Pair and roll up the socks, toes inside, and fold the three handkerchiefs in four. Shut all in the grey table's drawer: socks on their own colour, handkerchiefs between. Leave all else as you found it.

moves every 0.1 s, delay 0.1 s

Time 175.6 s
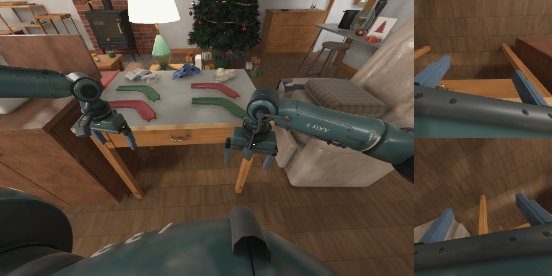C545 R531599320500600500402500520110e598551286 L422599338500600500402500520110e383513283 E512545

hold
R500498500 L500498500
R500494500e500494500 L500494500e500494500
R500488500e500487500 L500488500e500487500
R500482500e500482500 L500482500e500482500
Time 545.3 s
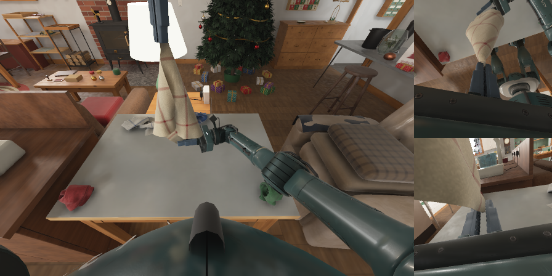C545 R471605350403495476476500597011e547579298 L476520339492599488583500444002e433491293 E500545

R500500500500500500497
hold
R500500500500500500497
hold
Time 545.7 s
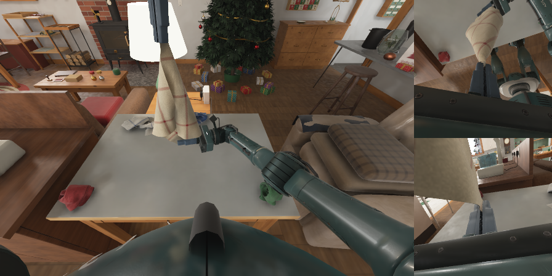C545 R471605350403495476476500597002e547579298 L476520339492599488583500444002e433491293 E500545

hold
R500500500500500500504
hold
hold
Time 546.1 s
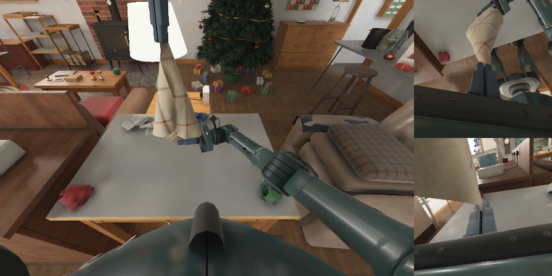C545 R471605350403495476476500597002e547579298 L476520339492599488583500444002e433491293 E500545

hold
hold
R505499500501500498500 L495502501501502499500
R510498500501500496500 L490505501503504498500e485497494
R515497500501500494500 L487506502504505497500e481495491
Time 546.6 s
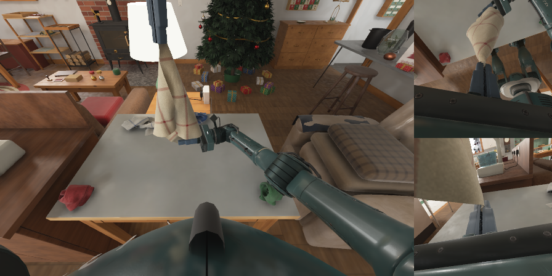C545 R473605350403497476476500597002e549580297 L475521340492599489582500443002e432491293 E500545

R516497499501500494500 L485506503504506497500e479497492
R518497499502501494500 L483507503504506496500
R519497500502501493500 L481509504504507496500
R520496500502500492500 L481509504505507496500
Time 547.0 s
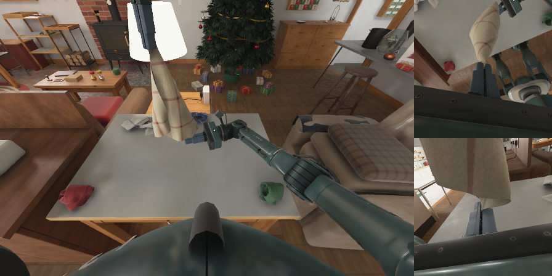C545 R480603350403507477477500597002e562583296 L468524341497600496577500436002e423490290 E500545

R521495501502500492500 L481509504505508496500
R521495501502501491500 L480509503505508495500
R521494500502501491500 L480510504505508495500
R520494500502500491500 L481511504504508495500
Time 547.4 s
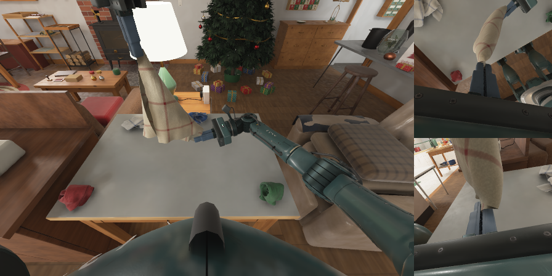C545 R490601350405522479478500598002e576581295 L459528343505600504567500426002e408494286 E500545

R519494501502500491500 L483511504504508495500
R517494501502501490500 L485511504504507495500
R515493500502501490500 L486511503504507495500
R514491500502501490500 L488511503504507495500
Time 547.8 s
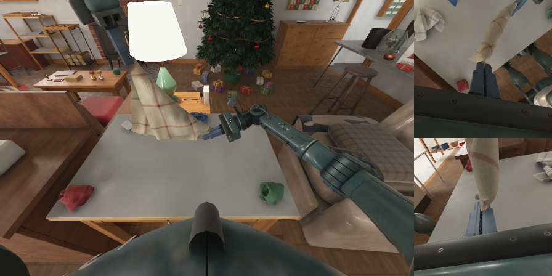C545 R497598350408535480479500598002e582577295 L453533344512599509560500420002e401499284 E500545

R513489501502501489500 L489512503504507495500
R513486501502502487500e516477505 L490514503504507494500
R512482501503502486500 L490515503503507494500
R512479502503502485500 L489515503503508493500
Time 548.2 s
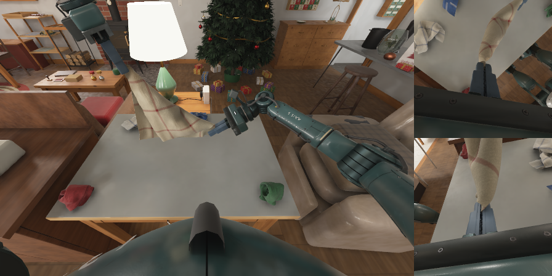C545 R502593351416551484481500598002e589569296 L448538345521597513551500414002e393505281 E500545

R512477502503503485500 L490516503504508493500
R512475502502503484500 L490517503504508493500
R512474502502503483500 L491517503503508493500
R511474502502503483500 L491518503503507493500
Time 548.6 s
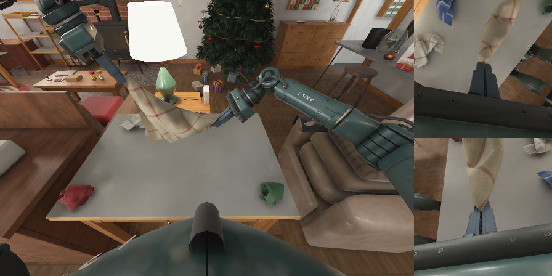C545 R508583351430570490486500599002e593557299 L444545347533593515540500408002e386512278 E500545

R511473502502503483500 L491518503503507493500
R510473502502503484500 L492516502502507493500
R509473502502503485500 L493516503502507493500
R508476502501503485500 L493515503502506494500
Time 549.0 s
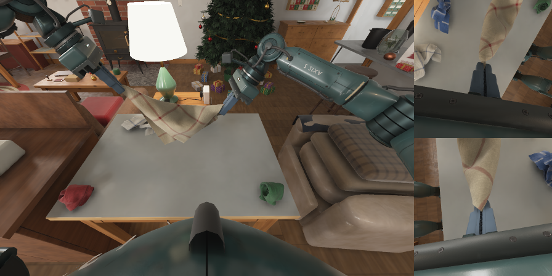C545 R513570352451587496491500600002e591541303 L440554348546588514528500404002e381521275 E500545

R508477502501503486500 L494514502502506494500
R507479501501502488500 L495512502501505495500
R506482501500502489500 L495511502501504496500
R505486501500502491500 L496509501501504496500
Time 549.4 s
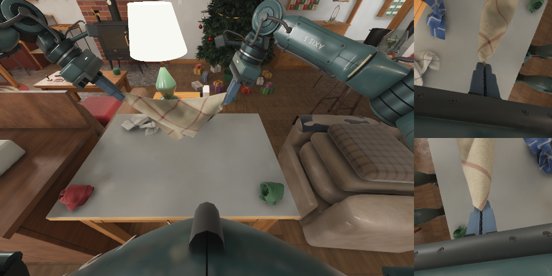C545 R516561353468595498495500600002e586531305 L437559349553584512521500402002e379525274 E500545

R504489501500502493500 L496507501500503497500
L498504501500502499500
R501498500
hold
